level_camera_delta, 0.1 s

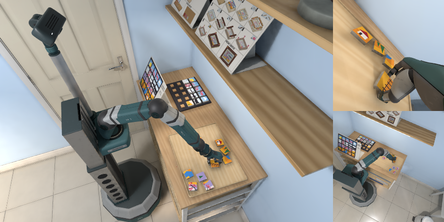R 243 1205 573, 1 98 -18, 100 -1 3, 30, tips 15 15 124, 15 76 125, 7 44 68. Base. Camera 1227, -4 76 65, 100 6 0

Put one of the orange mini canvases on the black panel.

R500501499524533497485t501506500i501495500m500500499 B500500500
